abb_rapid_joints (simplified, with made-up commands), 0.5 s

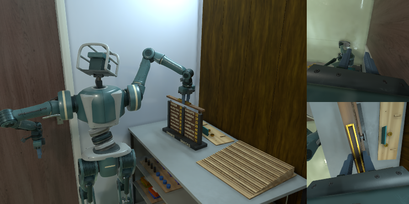R joints 153 24 65 110 47 73 -153, 13 -581 310, 18 -2 -98, 23 -97 7, 28. L joints 83 114 -126 135 -122 59 -62, 168 412 7, 1 1 -100, 100 -1 1, 36. Torso joints 399. Base. Camera -1613 217 918, 90 -31 -32, -33 -94 -1
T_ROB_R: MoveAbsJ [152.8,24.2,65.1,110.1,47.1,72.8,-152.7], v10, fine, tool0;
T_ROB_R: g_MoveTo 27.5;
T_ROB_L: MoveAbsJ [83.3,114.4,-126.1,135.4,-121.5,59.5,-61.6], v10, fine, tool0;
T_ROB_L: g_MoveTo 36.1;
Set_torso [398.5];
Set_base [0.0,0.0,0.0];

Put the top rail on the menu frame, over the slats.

T_ROB_R: MoveAbsJ [149.5,24.2,71.4,108.4,50.0,71.7,-147.9], v100, fine, tool0;
T_ROB_R: g_MoveTo 0.0;
T_ROB_L: MoveAbsJ [83.3,114.4,-126.1,135.4,-121.5,59.4,-61.7], v10, fine, tool0;
Set_base [0.0,0.1,0.0];
